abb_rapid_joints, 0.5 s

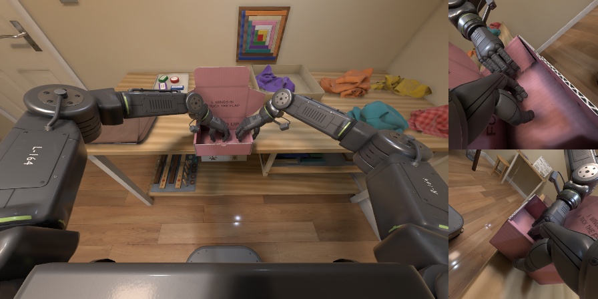R joints 73 37 -79 79 111 -65 -62, 543 -96 829, 0 6 -100, -7 100 6, 34, tips 13 22 105, 18 69 106, 3 69 106, -11 66 103, -24 75 91. L joints 94 24 -115 78 126 -41 -48, 552 23 816, 0 4 -100, -11 99 4, 27, tips 12 -20 104, 17 -59 105, 4 -59 105, -10 -59 102, -23 -61 91. Torso joints 630. Base. Head 0 52. Camera 127 0 1293, 62 0 -79, 0 -100 0
T_ROB_R: MoveAbsJ [73.0,36.7,-79.1,78.6,111.4,-65.1,-61.8], vmax, fine, tool0;
T_ROB_R: g_MoveTo 34.0;
T_ROB_R: Set_thumb [13.0,22.5,104.9];
T_ROB_R: Set_index [17.6,68.9,105.5];
T_ROB_R: Set_middle [3.0,69.3,105.6];
T_ROB_R: Set_ring [-10.6,65.9,102.6];
T_ROB_R: Set_little [-23.6,75.2,91.3];
T_ROB_L: MoveAbsJ [94.4,23.6,-115.0,78.0,126.2,-41.0,-47.9], vmax, fine, tool0;
T_ROB_L: g_MoveTo 26.6;
T_ROB_L: Set_thumb [12.4,-19.7,104.0];
T_ROB_L: Set_index [17.3,-59.0,105.4];
T_ROB_L: Set_middle [3.5,-58.8,105.4];
T_ROB_L: Set_ring [-10.2,-59.1,101.9];
T_ROB_L: Set_little [-22.9,-60.8,91.2];
Set_torso [629.7];
Set_base [0.0,0.0,0.0];
Set_head [0.0,51.9];

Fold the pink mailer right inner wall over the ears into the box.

T_ROB_R: MoveAbsJ [73.0,36.6,-79.0,77.3,111.5,-65.8,-62.7], vmax, fine, tool0;
T_ROB_R: g_MoveTo 26.7;
T_ROB_R: Set_thumb [12.1,30.0,104.9];
T_ROB_R: Set_index [17.8,68.5,105.5];
T_ROB_R: Set_middle [3.0,69.2,105.1];
T_ROB_R: Set_ring [-10.5,64.8,102.5];
T_ROB_R: Set_little [-23.4,75.1,91.3];
T_ROB_L: MoveAbsJ [94.1,23.1,-115.4,77.5,125.9,-40.9,-47.9], vmax, fine, tool0;
T_ROB_L: g_MoveTo 29.3;
T_ROB_L: Set_thumb [12.2,-19.6,104.0];
T_ROB_L: Set_index [17.3,-63.0,106.4];
T_ROB_L: Set_middle [3.0,-58.7,105.4];
T_ROB_L: Set_little [-23.0,-60.6,91.2];
Set_base [0.1,0.0,0.0];
